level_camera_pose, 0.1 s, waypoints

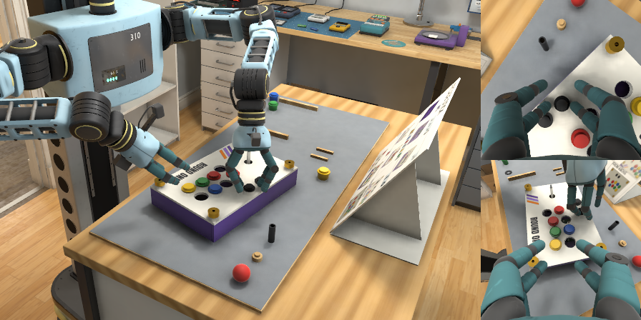R -127 530 843, 55 71 43, 61 0 -79, 44, tips 18 -30 131, 19 30 131, -19 30 131, -19 -30 131. L 43 592 877, 3 94 -35, -100 0 -8, 38, tips 19 27 131, 19 -27 131, -19 -23 129, -19 22 130. Base. Camera 679, 2 52 86, 100 -3 0
R468632461555571543561500421044t500500500i500500500m500500500r500500500 L511648469503594465400500492038t500500500i500500500m500500500r500500500 B500500500

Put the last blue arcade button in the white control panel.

Rr500501499 L511648469503594466400500492038m500496502r500504501
